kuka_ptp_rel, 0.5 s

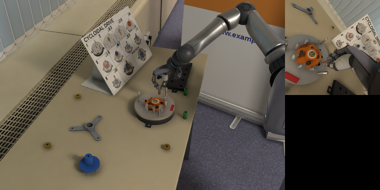R joints 129 44 42 110 71 49 -102, 544 -155 103, 0 0 -100, 99 -11 0, 4, tips 12 32 105, 20 48 105, 5 49 106, -8 35 48. Torso joints 755. Base. Camera 306 917 903, 22 -76 -61, -96 -28 0

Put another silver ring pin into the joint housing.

PTP_REL {A1 -0.41, A2 -0.07, A3 -0.09, A4 0.17, A5 -0.74, A6 -0.11, A7 0.69}
GRIP(0.0)
